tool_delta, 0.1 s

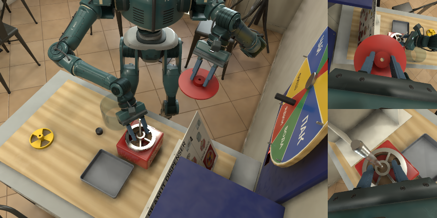R -40 888 487, 36 78 -51, -82 0 -58, 49. L 162 635 566, -31 83 -47, -83 0 56, 39. Base. Camera 1037, 5 82 57, 100 -6 0

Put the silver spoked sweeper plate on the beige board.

R500500500500500500460 L500500499500500500490 B500500500
